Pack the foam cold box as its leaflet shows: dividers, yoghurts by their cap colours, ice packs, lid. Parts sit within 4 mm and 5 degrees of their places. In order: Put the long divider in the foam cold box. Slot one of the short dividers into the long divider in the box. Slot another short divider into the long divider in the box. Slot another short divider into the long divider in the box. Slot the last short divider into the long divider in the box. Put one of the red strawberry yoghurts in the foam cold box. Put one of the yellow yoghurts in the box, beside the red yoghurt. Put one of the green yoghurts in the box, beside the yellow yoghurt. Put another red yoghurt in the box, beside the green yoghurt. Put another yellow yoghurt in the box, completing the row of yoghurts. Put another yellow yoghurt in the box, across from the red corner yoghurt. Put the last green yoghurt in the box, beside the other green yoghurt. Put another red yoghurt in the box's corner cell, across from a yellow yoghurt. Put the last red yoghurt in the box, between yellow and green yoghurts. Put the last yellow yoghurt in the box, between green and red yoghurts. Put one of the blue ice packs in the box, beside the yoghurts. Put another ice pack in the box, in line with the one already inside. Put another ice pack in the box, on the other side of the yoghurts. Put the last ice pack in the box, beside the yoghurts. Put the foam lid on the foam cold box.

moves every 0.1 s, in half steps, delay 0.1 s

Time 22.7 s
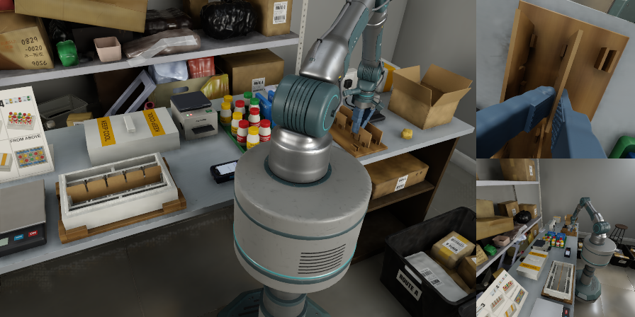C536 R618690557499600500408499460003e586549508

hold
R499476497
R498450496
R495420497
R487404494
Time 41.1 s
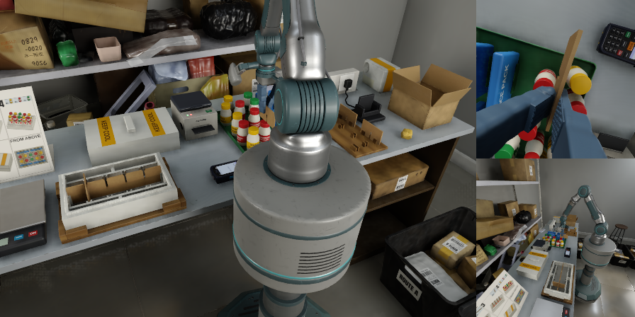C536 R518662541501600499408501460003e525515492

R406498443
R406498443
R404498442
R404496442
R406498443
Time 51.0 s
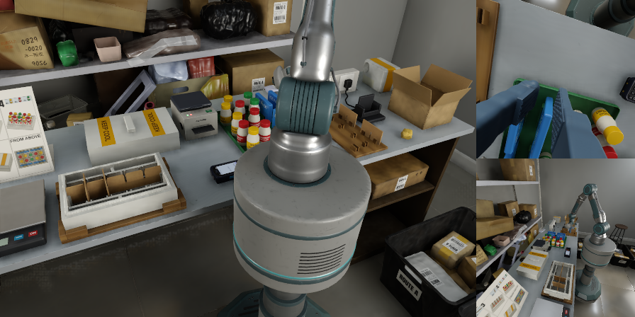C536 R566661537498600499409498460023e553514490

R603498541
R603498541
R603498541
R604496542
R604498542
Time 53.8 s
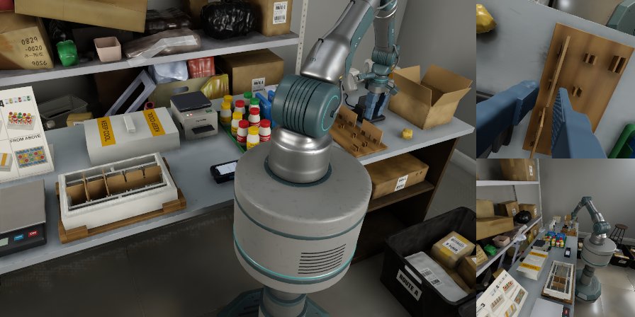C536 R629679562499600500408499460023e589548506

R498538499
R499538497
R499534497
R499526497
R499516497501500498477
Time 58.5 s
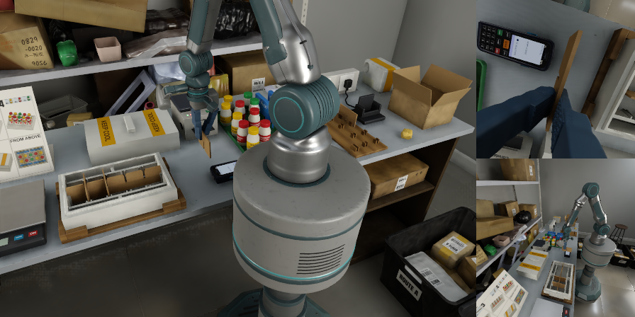C536 R464661497501600500408501460003e496511469

R394498457
R394498457498500503500
R394498457
R393496458
R394496457
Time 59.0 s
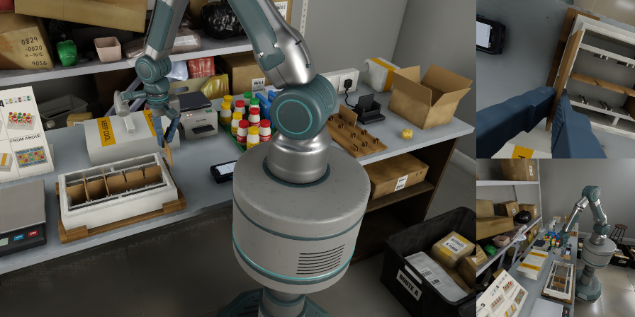C536 R435661485501600500408501460003e482517462

R394498457
R396500458
R409504462
R431506470
R461502483
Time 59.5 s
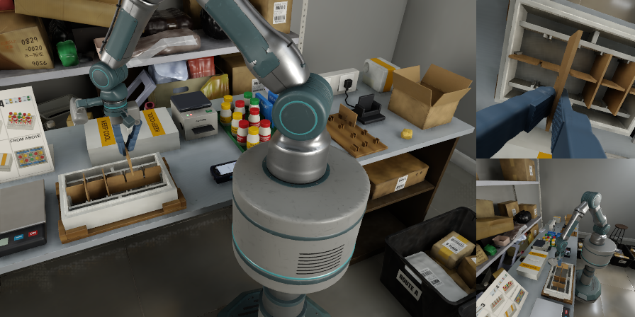C536 R410663475501600500408501460003e469525456

hold
hold
hold
hold
hold
R503498499
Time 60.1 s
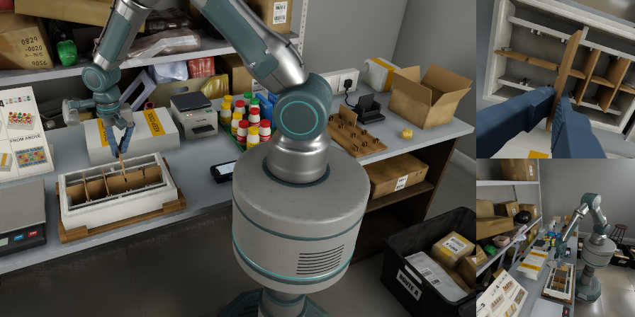C536 R409663475500600499408500460003e468526456

R504498501
hold
hold
hold
R502510497
R501524498
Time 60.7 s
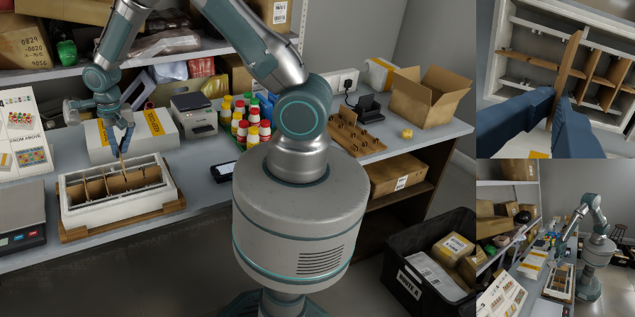C536 R409664475500600499408500460003e468526456

R503528499
R503526499
R503528499
R503532499
R501534498
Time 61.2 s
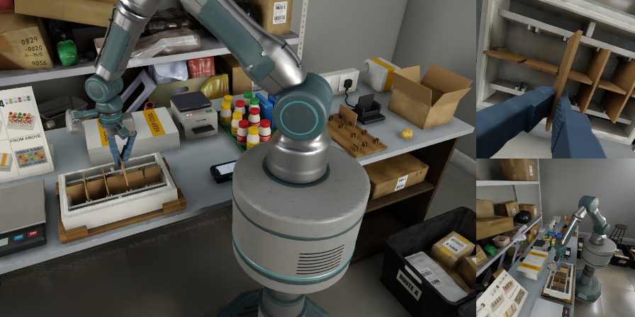C536 R409673475500600499408500460003e463531458

R501536498
R504538498
R503536499
R501530498
R501520498
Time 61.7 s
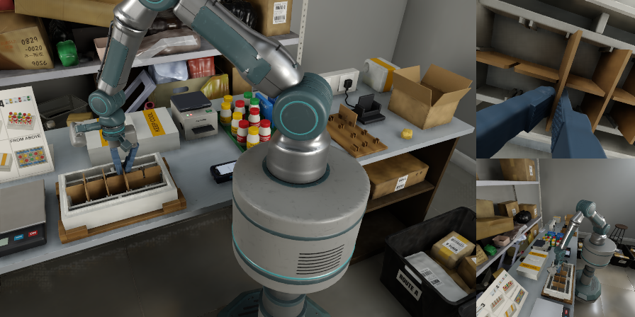C536 R409683475500600499408500460003e458538459

R502510497
hold
R503498499
hold
R503498499500500500510
R501498498
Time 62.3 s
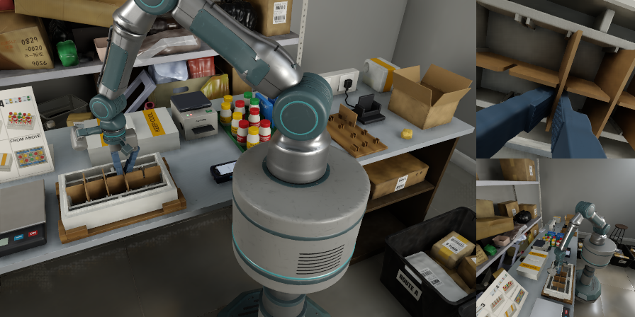C536 R409684475500600499408500460003e458539459

R499498497
hold
hold
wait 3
R503470499
R503440499
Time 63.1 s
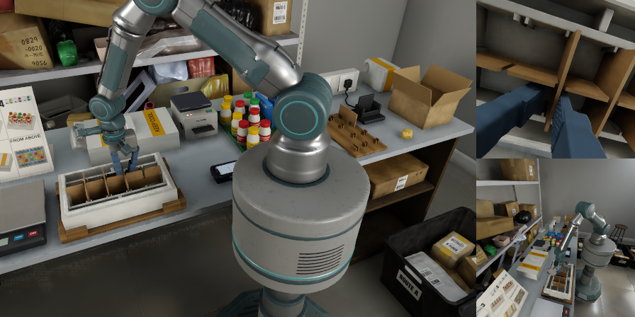C536 R409684475500600499408500460016e459538459

R507410500
R515402506
R542420524
R573448542
R592472553
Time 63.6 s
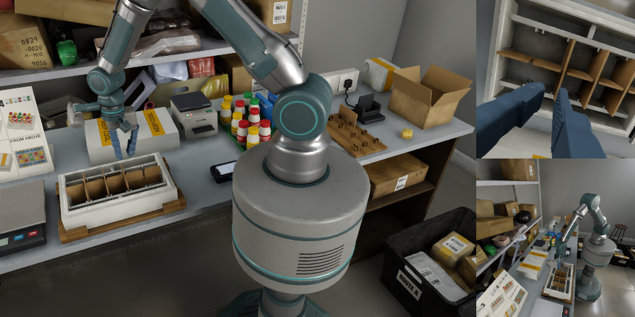C536 R415663478499600500408499460016e473522459

R597486554501500498503
R597494554
R597498556
R599500558
R597500556
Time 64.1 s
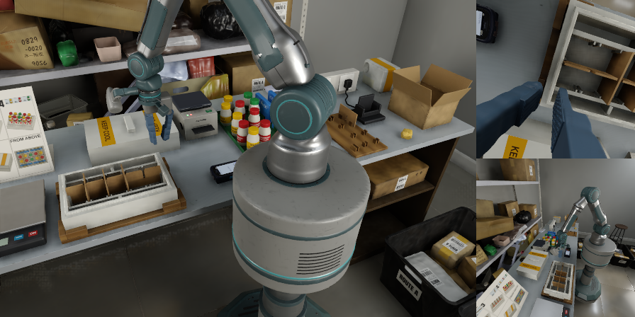C536 R440661493499600499409499460019e486516467

R598498555
R598498555501500498503
R600498556
R599498558
R597500556
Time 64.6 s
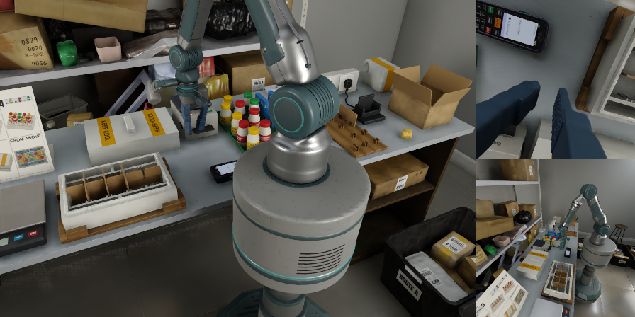C536 R466661509499600499409499460022e500512476

R598500555
R597498556
R599498558
R599498558
R599500558
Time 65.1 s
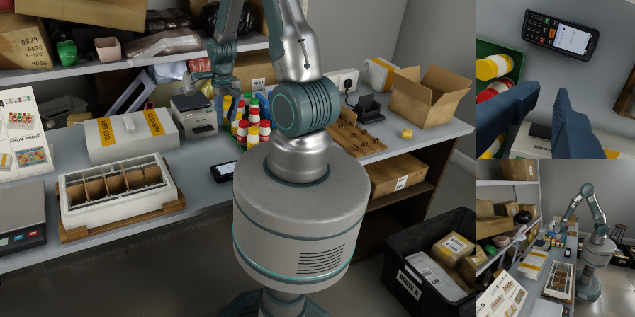C536 R491661524499600499409499460022e514512484

R598500555
R598498555
R597498556
R599498558
R599498558
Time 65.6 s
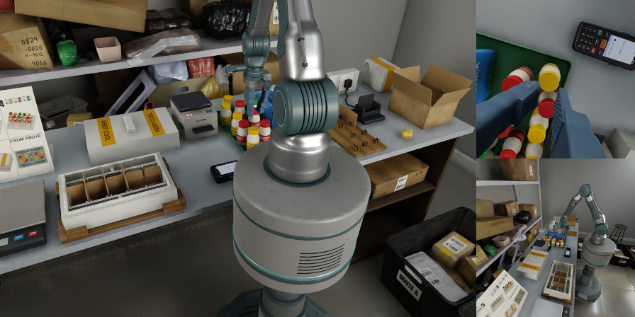C536 R520661540499600499409498460022e528514492

R597500556
R597500556
R597498556
R597498556
R594498557
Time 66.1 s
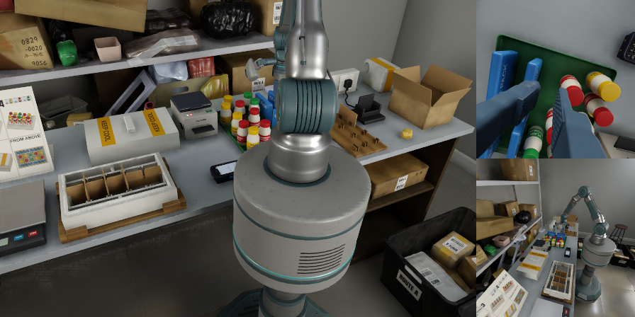C536 R543661554498600499409498460022e542519499

R595498555
R595498555
R595498555
R594498554
R594498554
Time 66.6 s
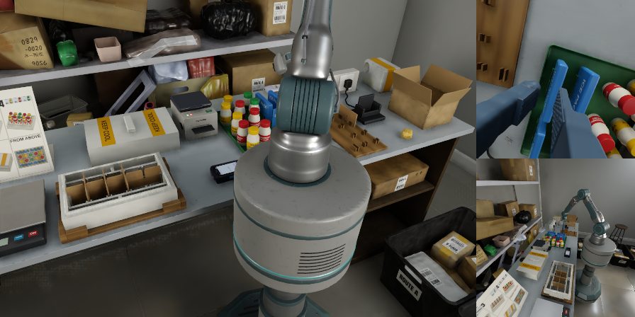C536 R569661569498600499409498460022e556528506

R594496554
R594498554
R594500554
R592506553
R590514552
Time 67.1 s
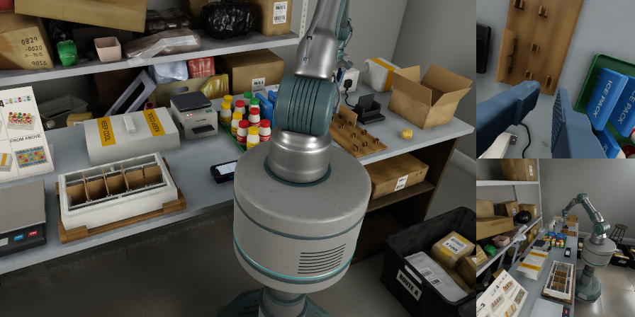C536 R595661585498600499409498460022e569542513

R585530549
R576546545502500497500
R550558529
R524556514
R507532505
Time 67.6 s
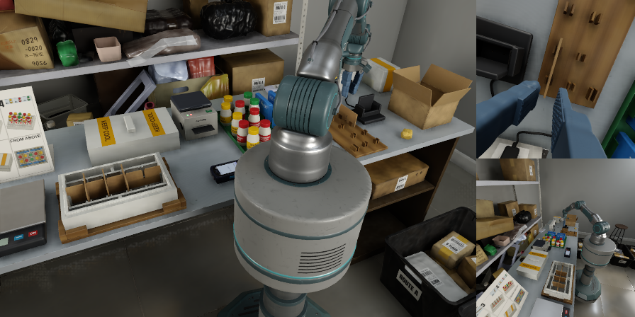C536 R614673596499600499409498460022e578564520

R500508500
hold
hold
hold
hold
R495496497
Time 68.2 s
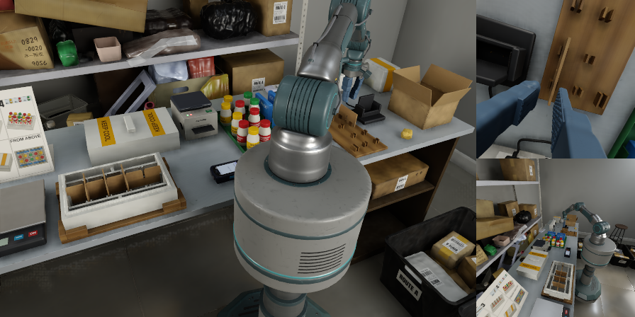C536 R615676596500600500409500460022e578564521

hold
hold
hold
R498508496
R497520498
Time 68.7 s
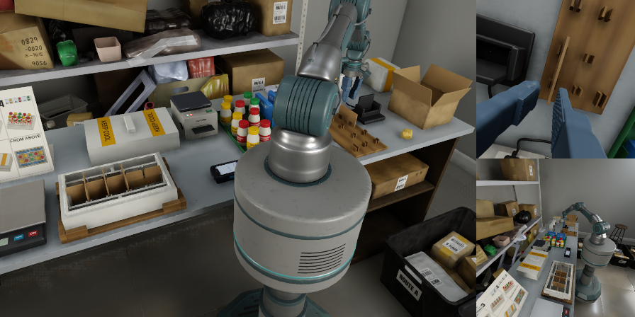C536 R614676596500600500409500460022e578564521

R498532499
R500536500
R499538497500500500500
R498536496
R499528497
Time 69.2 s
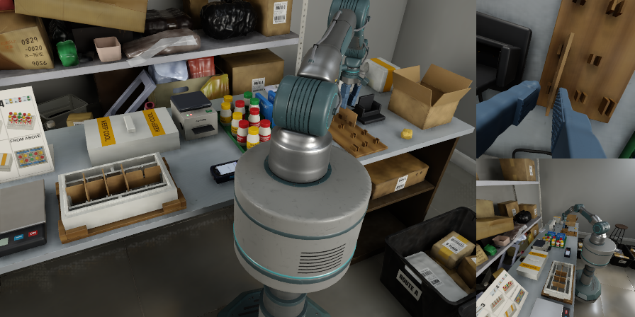C536 R614686596499600499409499460022e579572523

R499522497500500500478
R501510498
R503502499
hold
hold
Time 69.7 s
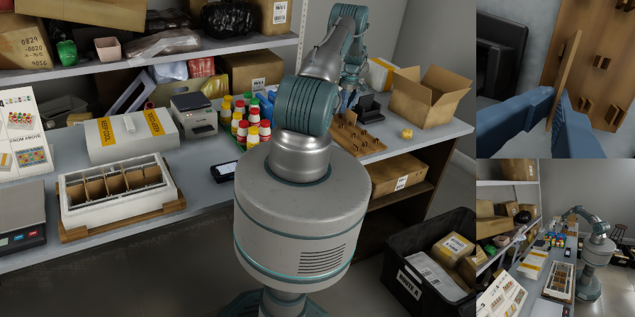C536 R615690596499600499409499460003e580575523

hold
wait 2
R499474497
R498446496
R495416494
R487402491
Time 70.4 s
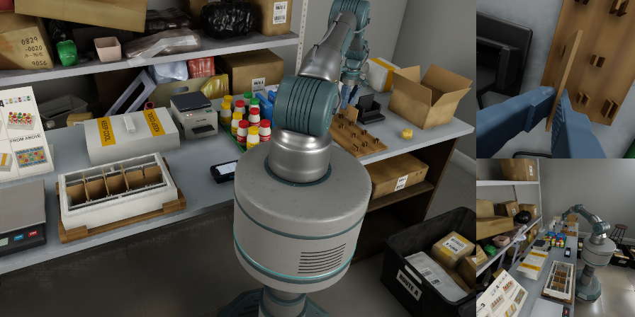C536 R614681596500600500409499460003e579567522

R466402479
R441416462
R421442449
R410466444
R404484442
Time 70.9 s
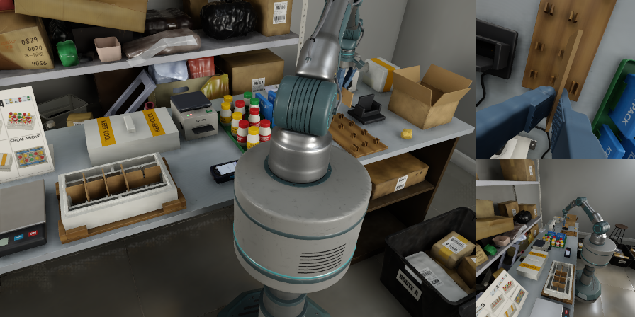C536 R598662587500600500409500460003e569543514

R401492440
R402498438
R402498438
R402498438
R402498441
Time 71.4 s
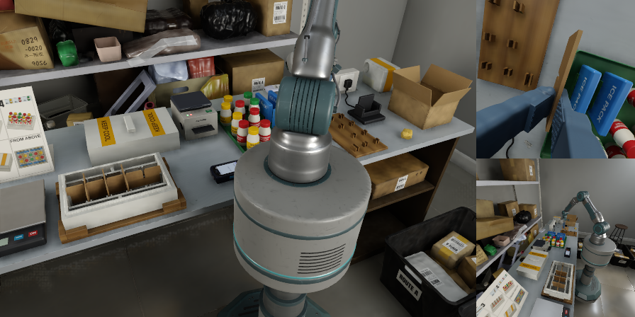C536 R570662569500600499409500460003e555528506

R402498441
R401498440
R401498440
R404498439
R404498439
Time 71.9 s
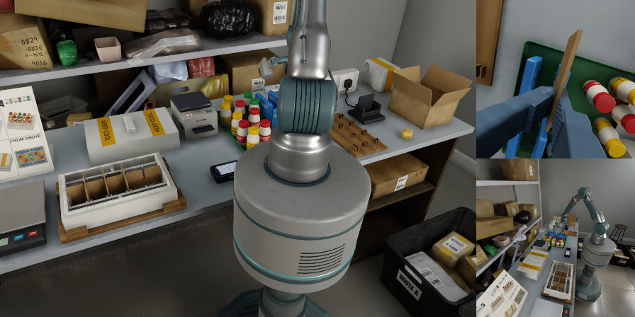C536 R546662555500600499409500460003e542519499

R401498440
R401498440
R401498440
R402498441
R402498441
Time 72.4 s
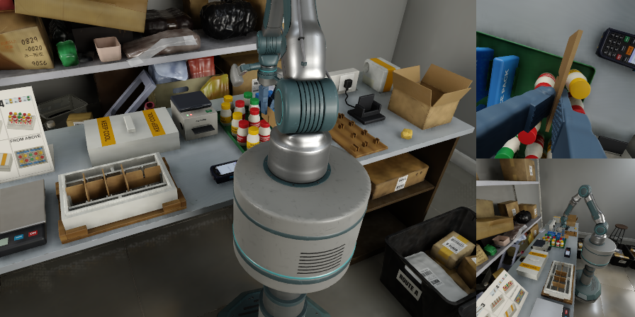C536 R520662539501600499408500460003e527514492

R404498439
R402498441
R401498440
R401498440
R402498441
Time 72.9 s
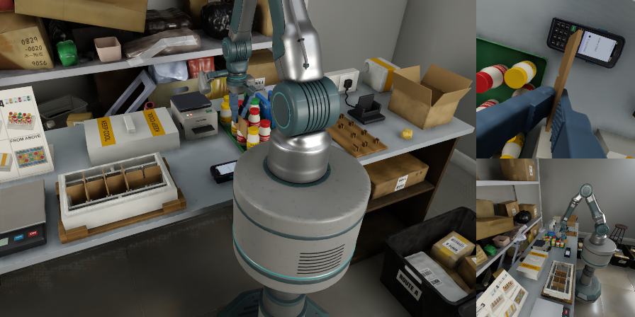C536 R493662524501600500409501460003e512512484

R402498441
R402498441
R402498441499500504500
R402498441
R402498441
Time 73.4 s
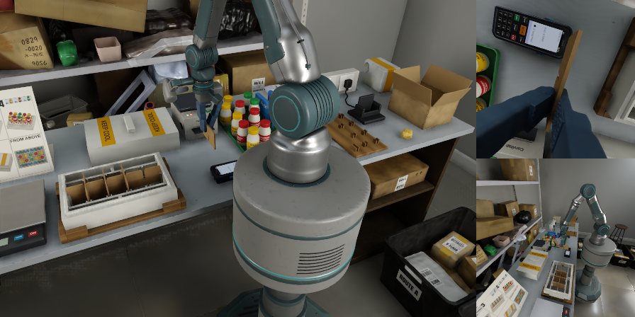C536 R467662508500600500408500460003e498513475

R402498441
R402498441
R402496441
R402498441
R402498441
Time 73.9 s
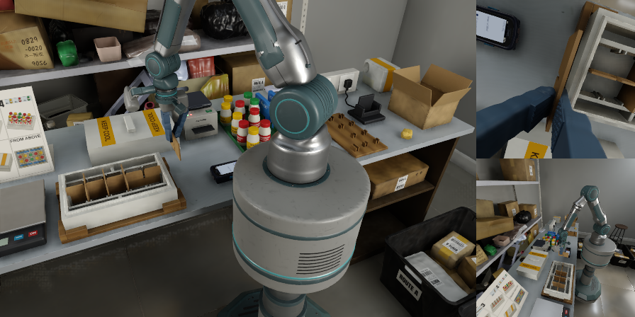C536 R441662492500600500408501460003e485516465

R404500442
R417502448
R435504460
R463502480
hold
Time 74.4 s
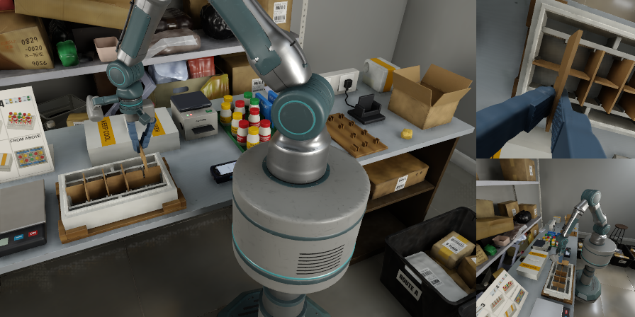C536 R422663481500600500408500460003e475521459

R501498498
hold
hold
hold
R504496501
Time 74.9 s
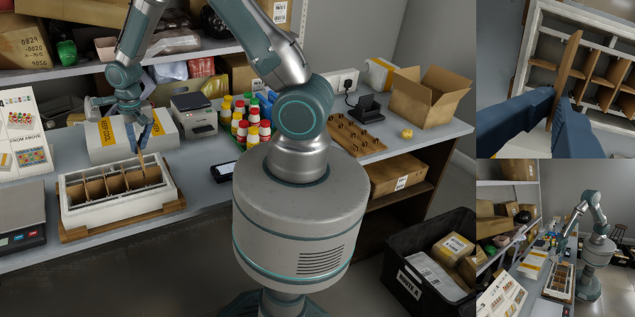C536 R422663481500600500408500460003e474521459

hold
hold
R503498499
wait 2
R503512499
R503524499498500499500
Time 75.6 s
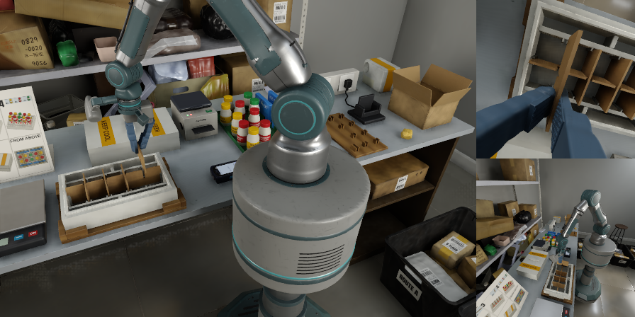C536 R422663481500600500409500460003e474522460

R501528498
R501526498
R501528498501500503500
R503532499
R503534499
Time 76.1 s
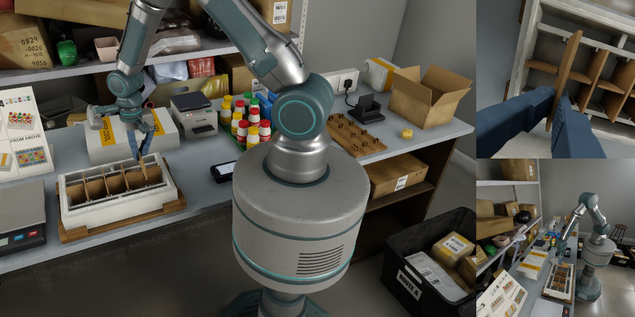C536 R422672481500600499408499460003e469527462

R501536498
R501536498
R503536499
R503530499
R501522498
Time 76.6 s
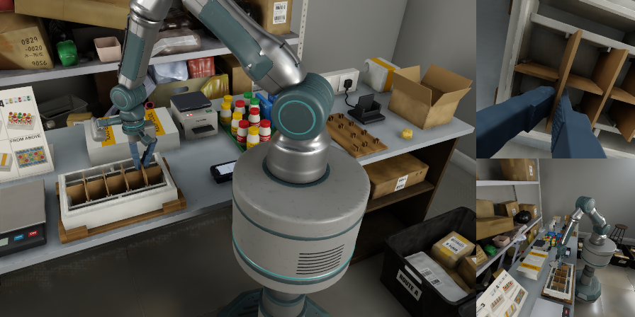C536 R422682481500600499409499460003e464534464

R501510498
hold
hold
R501498498500500500510
hold
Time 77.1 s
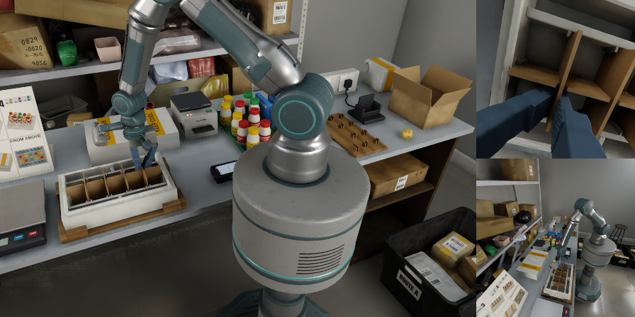C536 R422684481500600499408499460003e463535465

hold
hold
hold
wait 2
R501472498
R501444498
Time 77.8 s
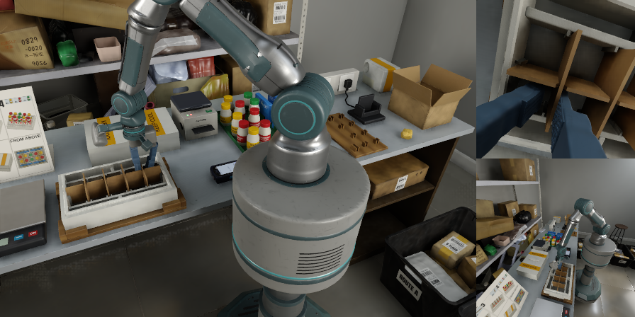C536 R422683481500600499408499460016e464534464

R504416498
R509406501
R527414521
R551436542499500497505
R572462558
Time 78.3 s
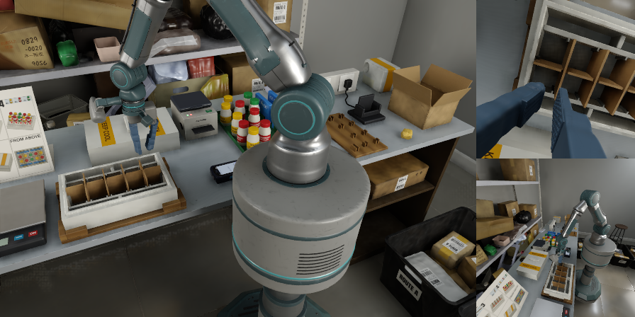C536 R427662485500600499409499460016e478519462

R580480564500500500511
R581490565
R581494565501500498506
R583498566
R582500568501500498506
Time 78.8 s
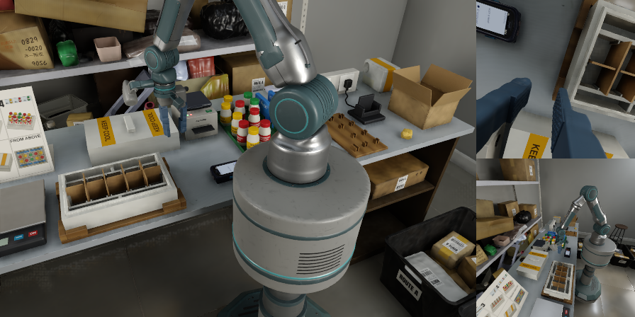C536 R448659503500600498409499460033e490515471

R584498569
R584498569503502499506
R583498566
R583500566502500497503
R582498568
